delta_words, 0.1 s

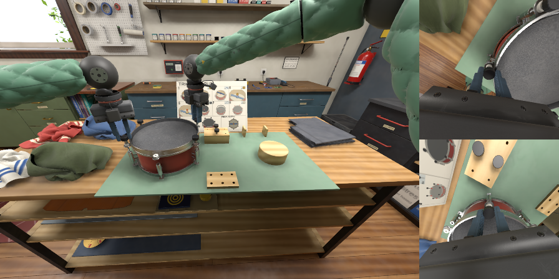R -58 265 595, -1 100 0, 69 0 -73, 24. L -310 265 438, 0 100 0, 89 0 45, 24. Base. Head 1 32. Camera 422, 0 54 84, 100 0 0

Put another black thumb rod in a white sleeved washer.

R down 1 near 1 cw 19 tipright 1 close 24 L down 1 near 1 cw 27 close 24 B500500500 E501500
